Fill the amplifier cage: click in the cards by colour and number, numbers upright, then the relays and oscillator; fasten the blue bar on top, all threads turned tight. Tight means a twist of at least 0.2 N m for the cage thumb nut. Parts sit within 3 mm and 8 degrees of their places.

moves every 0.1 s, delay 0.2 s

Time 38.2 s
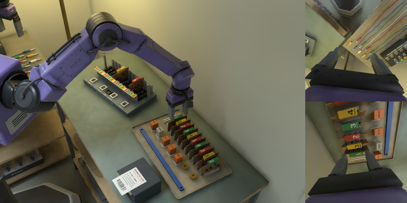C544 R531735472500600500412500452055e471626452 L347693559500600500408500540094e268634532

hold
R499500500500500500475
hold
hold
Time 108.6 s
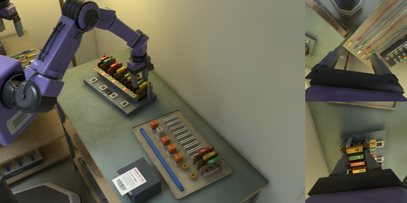C544 R491732519501600499428500430052e451621471 L347693559500600500408500540094e268634532

R500493500
R500482500500500501500
R504469495
R509460486
R518460473500501500500
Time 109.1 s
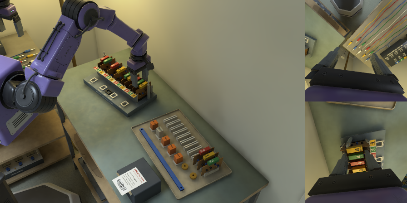C544 R491729519501600499428500430052e450619469 L347693560500600500408500540094e268634532

R527467460500502500500
R535479450500504500500
R539490444500505500500
R540499442500506500500
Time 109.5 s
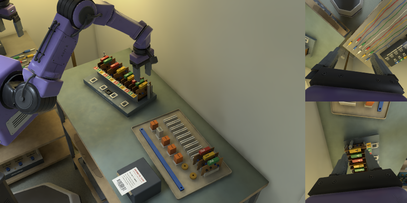C544 R497717510501600499428500431052e451612459 L347693560500600500408500540094e268634532

R540505442500506500503
R540509442500506500500e520504476
R540511442499506500500
R540511441499507500500
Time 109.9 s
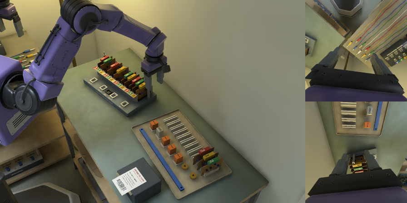C544 R510716492500600500423500436055e457612449 L347693559500600500408500540094e268634532

R540511442500507500500
R540511441500507500500
R540512441500506500500
R540512441500506500500
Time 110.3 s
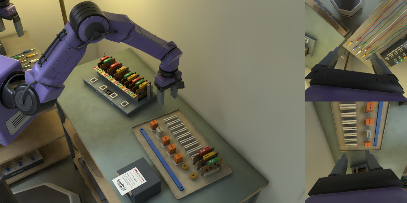C544 R523720474500600500419500441055e464615442 L347693560500600500408500540094e268634532

R540511442500506500500
R540511442500506500500
R540511442499505499500
R539512443499504499500
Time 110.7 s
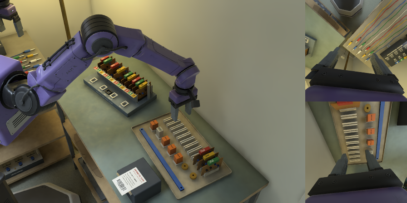C544 R536723456499600500415500447055e472621433 L347693559500600500408500540094e268634532

R537512445499503499500
R532512453
R524513463
R516511476500501500500
